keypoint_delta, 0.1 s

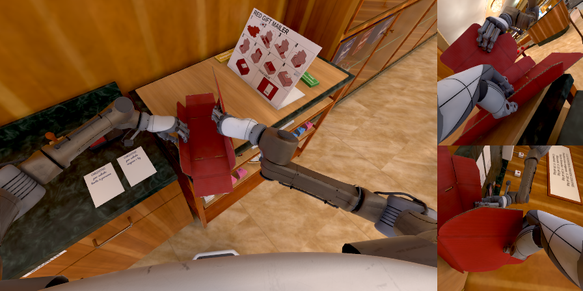R 16 509 465, -23 32 92, -96 -23 -16, 0, tips 17 40 135, 24 51 134, 7 59 136, -11 67 132. L -146 648 461, 41 91 7, -91 41 -5, 12, tips 16 -34 134, 24 -63 135, 10 -62 134, -12 -59 131. Base. Head -6 56. Camera 713, 0 83 56, 100 0 0

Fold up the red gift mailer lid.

R499504501504504500495501499t507545475i497484491m498488494r499483492 L500500500482509500517493502t498510500i501488501m499489501r500486500 B500500500
